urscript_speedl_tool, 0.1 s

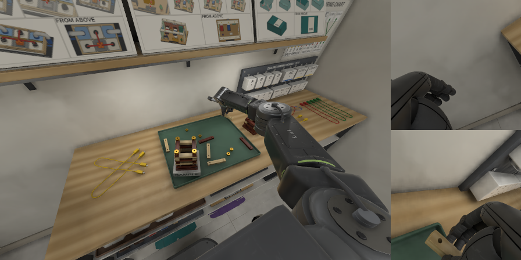R 188 506 670, 0 100 0, 62 0 78, 11, tips 13 28 104, 20 51 105, 5 51 105, -8 34 49, -18 33 44. L -617 357 14, 0 100 0, 64 0 -77, 81, tips 13 10 103, 18 -89 104, 3 -90 105, -11 -90 102, -24 -88 86. Base. Head -25 44. Camera 560, 0 70 72, 100 0 0

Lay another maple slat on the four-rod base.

speedl(in_tool([-0.138, 0.073, -0.183, -0.01, 0.01, 0.26]), a=5) # right
rq_move(255) # right
set_thumb([0.000, 0.000, 0.000]) # right
set_index([0.000, 0.000, 0.000]) # right
set_middle([0.000, 0.000, 0.000]) # right
set_ring([0.000, 0.000, 0.000]) # right
set_little([0.000, 0.000, 0.000]) # right
speedl(in_tool([0.000, 0.000, 0.000, 0.00, 0.00, 0.00]), a=5) # left
rq_move(0) # left
set_thumb([0.000, 0.000, 0.000]) # left
set_index([0.000, 0.000, 0.000]) # left
set_middle([0.000, 0.000, 0.000]) # left
set_ring([0.000, 0.000, 0.000]) # left
set_little([0.000, 0.000, 0.000]) # left
set_base([0.000, 0.000, 0.00])
set_head([0.00, 0.00])
